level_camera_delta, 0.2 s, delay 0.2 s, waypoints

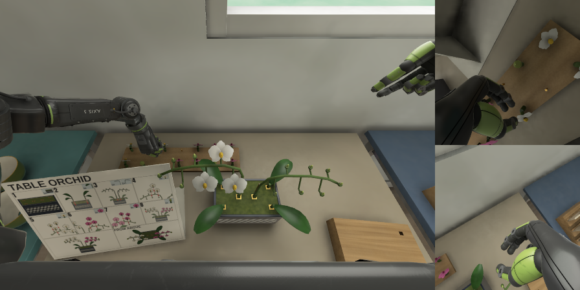R 366 247 334, -55 83 -1, 74 50 44, 25, tips 15 27 124, 23 67 125, 6 67 125, -10 40 66, -21 39 60. L -248 595 425, 26 81 52, 0 -54 84, 16, tips 15 -31 125, 23 -62 125, 6 -62 125, -10 -41 65, -21 -39 59. Base. Head 0 54. Camera 682, 0 81 58, 100 0 0

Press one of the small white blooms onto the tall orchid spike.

R500500500501500500501t500500499i500500500m500499500r500500500l500500499 L505512509500500500501t500500500i500500500m499500500r500500499l500500500 B500500500
